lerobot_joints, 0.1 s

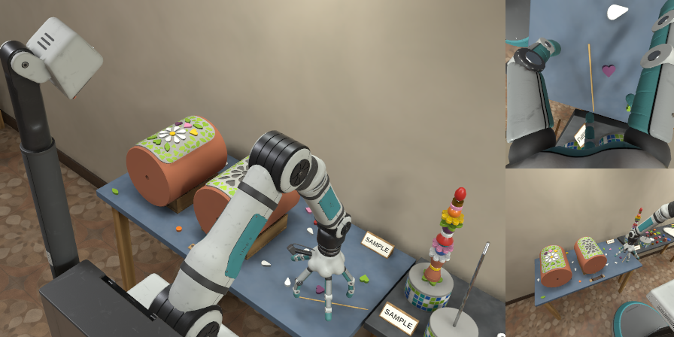R joints 2 40 107 1 33 26, 568 -13 67, 0 1 -100, 88 -48 -1, 138, tips 0 -76 147, 113 -37 129, 46 63 147, -46 63 147, -109 -35 133. Torso joints 649. Base. Camera -403 -521 1298, 62 50 -61, 65 -76 4
{"j1.pos": 1.8, "j2.pos": 40.4, "j3.pos": 107.2, "j4.pos": 0.9, "j5.pos": 32.6, "j6.pos": 26.2, "grip.pos": 88, "thumb_x.pos": 0.0, "thumb_y.pos": -75.7, "thumb_z.pos": 146.6, "index_x.pos": 112.8, "index_y.pos": -36.8, "index_z.pos": 129.2, "middle_x.pos": 46.0, "middle_y.pos": 63.2, "middle_z.pos": 147.1, "ring_x.pos": -45.6, "ring_y.pos": 63.0, "ring_z.pos": 146.8, "little_x.pos": -108.9, "little_y.pos": -35.3, "little_z.pos": 132.8, "t1.pos": 648.9, "forward.pos": 0.0, "left.pos": 0.0, "turn_left.pos": 0.0}

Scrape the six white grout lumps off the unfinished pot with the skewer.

{"j1.pos": 2.1, "j2.pos": 41.4, "j3.pos": 106.4, "j4.pos": 0.5, "j5.pos": 32.4, "j6.pos": 42.5, "grip.pos": 78, "thumb_x.pos": 0.0, "thumb_y.pos": -70.8, "thumb_z.pos": 146.6, "index_x.pos": 112.8, "index_y.pos": -36.7, "index_z.pos": 129.4, "middle_x.pos": 40.0, "middle_y.pos": 55.3, "middle_z.pos": 147.1, "ring_x.pos": -39.7, "ring_y.pos": 54.0, "ring_z.pos": 146.8, "little_x.pos": -112.5, "little_y.pos": -36.5, "little_z.pos": 128.9, "t1.pos": 648.9, "forward.pos": 0.0, "left.pos": 0.0, "turn_left.pos": 0.0}
